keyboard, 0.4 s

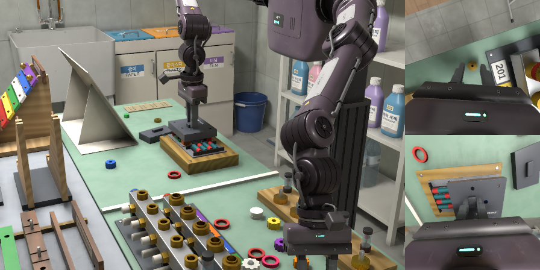R -31 514 1412, 0 100 0, -43 0 90, 18. L 202 578 711, 1 94 -34, -100 0 -3, 37. Base. Camera 613, 0 37 93, 100 0 0

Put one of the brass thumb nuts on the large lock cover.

R> a2 f6 x18 L> f10 s2
